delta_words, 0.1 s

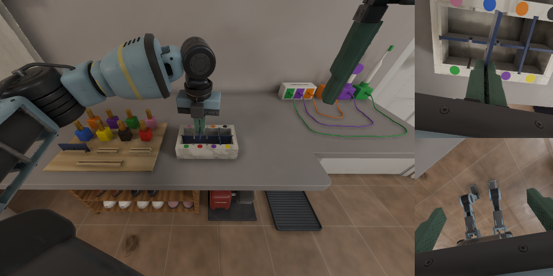R 195 77 142, 0 100 0, 93 0 -36, 110. L -22 305 380, 0 100 7, 99 1 -11, 3. Base. Camera 405, 0 67 74, 100 0 0

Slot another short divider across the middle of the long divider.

R left 1 L right 16 down 3 ccw 4 tipright 1 close 3 B500500500
